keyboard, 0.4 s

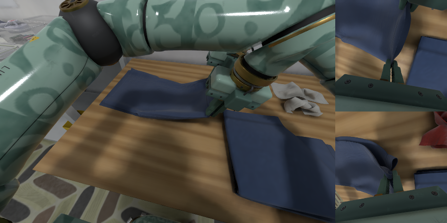R 157 245 335, -21 98 5, 96 21 -16, 11. L 126 243 204, -18 97 15, 96 21 -21, 6. Base. Head 12 50. Camera 1125, 0 77 64, 100 0 0

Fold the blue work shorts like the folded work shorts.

R> d12 r37 s2 k1 l5 x3 L> d11 r37 s2 k1 l4 x1
